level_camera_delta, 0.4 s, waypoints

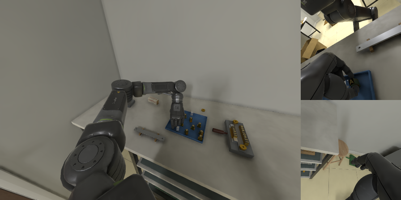R 457 261 -246, 0 100 0, 82 0 57, 96, tips 15 -12 123, 21 106 124, 4 106 125, -13 107 122, -28 104 102. L 103 468 407, 0 100 0, 18 0 98, 9, tips 15 -30 124, 15 -65 125, 7 -43 74, -10 -40 66, -21 -39 59. Base. Head 56 32. Camera 502, -4 57 82, 100 7 0

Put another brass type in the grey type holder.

R500500500 L500500500500500500493t500496500i500506500m500500499r500500500l501501499 B500500500
